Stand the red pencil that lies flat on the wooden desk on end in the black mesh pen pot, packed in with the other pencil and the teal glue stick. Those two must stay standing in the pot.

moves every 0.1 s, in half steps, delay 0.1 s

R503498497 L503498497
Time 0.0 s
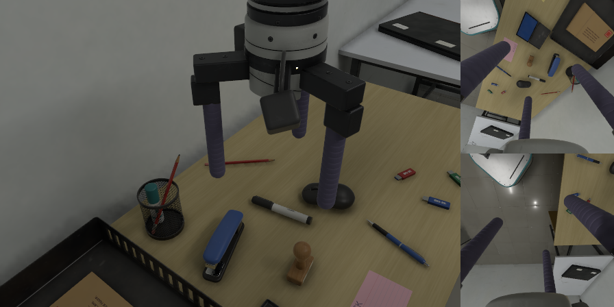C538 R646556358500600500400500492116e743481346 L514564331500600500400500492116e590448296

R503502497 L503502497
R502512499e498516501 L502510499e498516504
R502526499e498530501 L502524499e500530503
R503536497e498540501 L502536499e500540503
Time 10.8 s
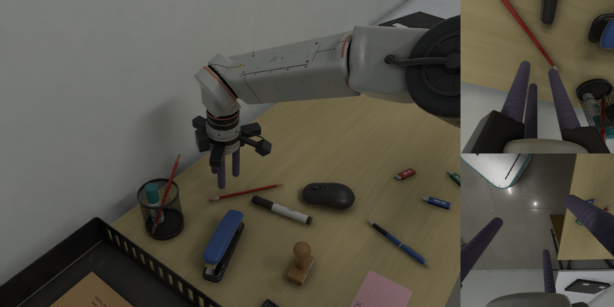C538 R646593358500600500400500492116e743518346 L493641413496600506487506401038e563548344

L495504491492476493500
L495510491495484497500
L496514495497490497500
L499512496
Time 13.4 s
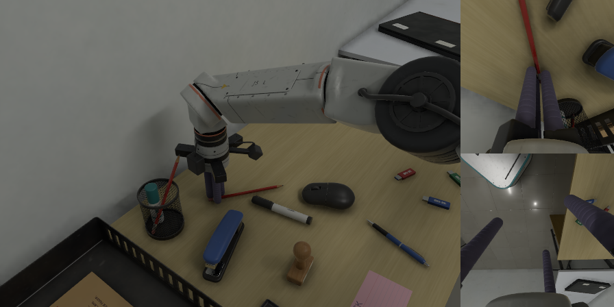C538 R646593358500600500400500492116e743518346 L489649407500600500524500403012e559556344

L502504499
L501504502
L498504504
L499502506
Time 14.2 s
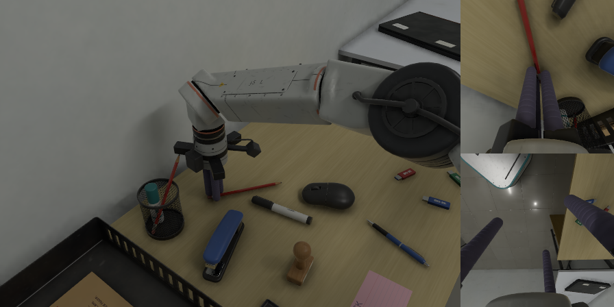C538 R645593358500600500400500492116e743518346 L488648408500600500524499403012e557557343

L503454497
L503464497
L502480499
L503492497
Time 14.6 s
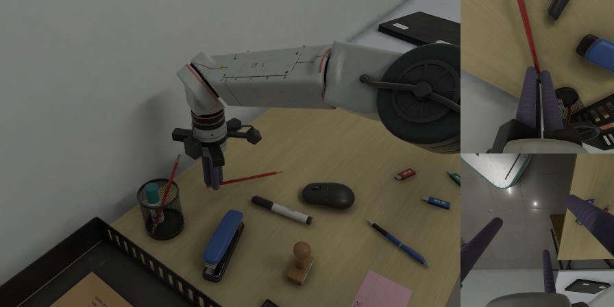C538 R646593358500600500400500492116e743518346 L488639408500600500524500403012e558551343

hold
L503496497
hold
hold
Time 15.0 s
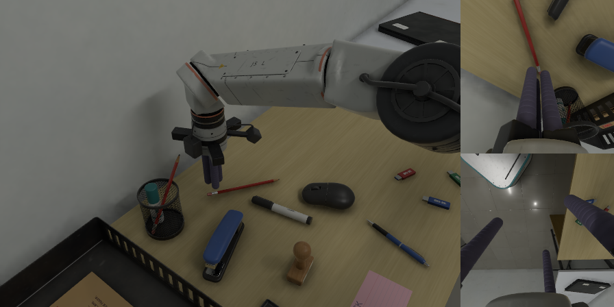C538 R646593358500600500400500492116e743518346 L488639408500600500524500403010e558551343

hold
hold
L503498497
hold
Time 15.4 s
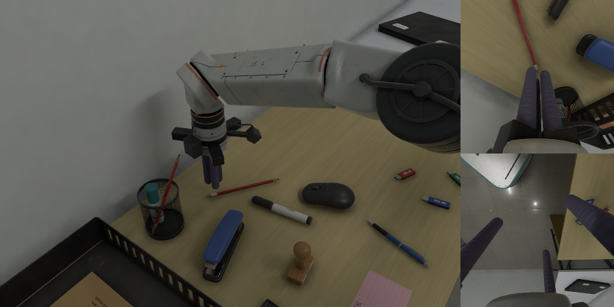C538 R646593358500600500400500492116e743518346 L488640408500600500524500403010e558551343

L503496497
L508496501500500500528
L523500512500498500500
L529508517501496502500
L522518511501496502500
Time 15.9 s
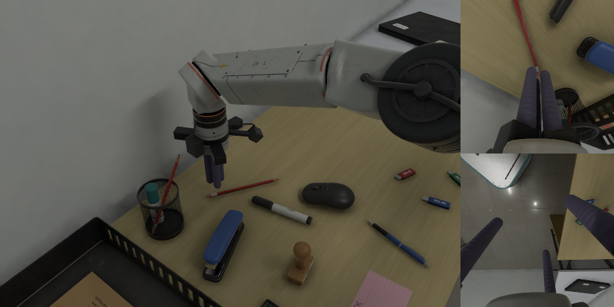C538 R646593358500600500400500492116e743518346 L491640410500600500525500403020e560552344

L510522502
L504516499
L503506497
hold
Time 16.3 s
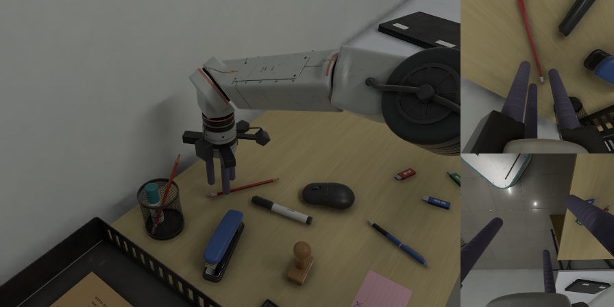C538 R646593358500600500400500492116e743518346 L492645412500600500527500404038e561554344

L503496497
hold
hold
L482506491500496500490
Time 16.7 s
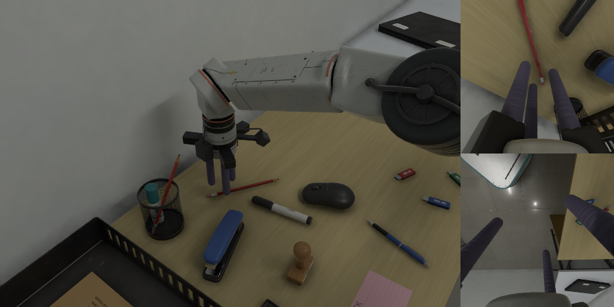C538 R646593358500600500400500492116e743518346 L493645412500600500527500404038e561554344

L465514485499494498487
L470520485
L489518493
L500510497
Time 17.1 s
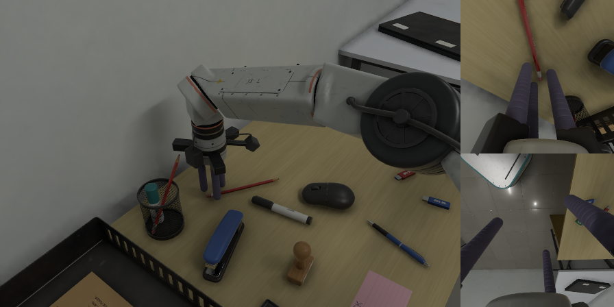C538 R645593358500600500400500492116e743518346 L487649410501600499529499404025e554561342

L503504497501500502500
L503504497501500502485
hold
hold
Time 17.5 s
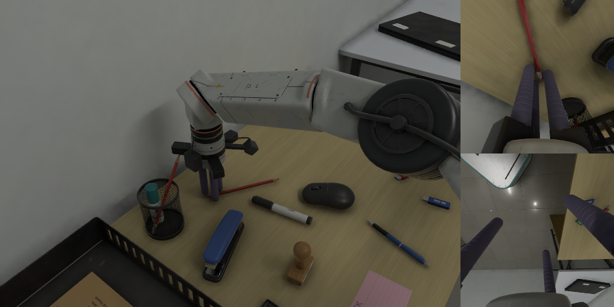C538 R646593358500600500400500492116e743518346 L487649410500600500529500404012e555561342

hold
hold
L502504499
L501504502
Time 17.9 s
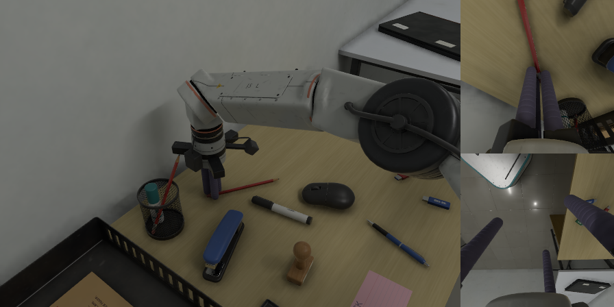C538 R646593358500600500400500492116e743518346 L487649410500600500529500404012e554561342

L501504504
L501500504
L501492502
L502478499
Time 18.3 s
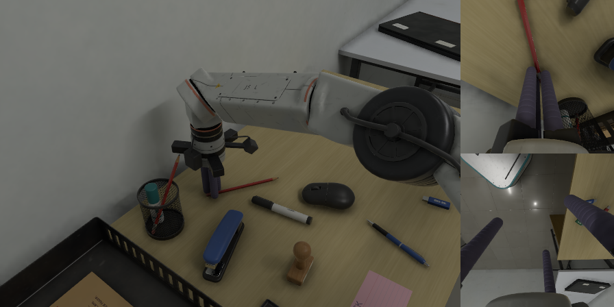C538 R646593358500600500400500492116e743518346 L487649411500600500529500404012e553563342

L503460497
L505452496
L505458496
L503470497
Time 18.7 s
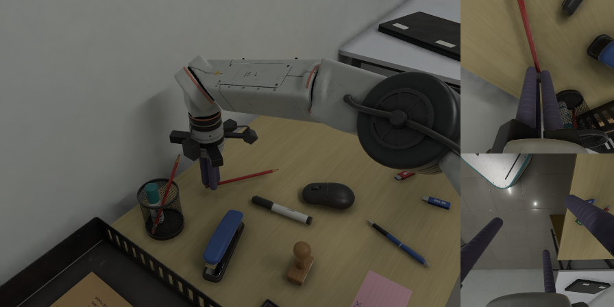C538 R646593358500600500400500492116e743518346 L486641411500600500529500404012e554557341

hold
hold
hold
hold
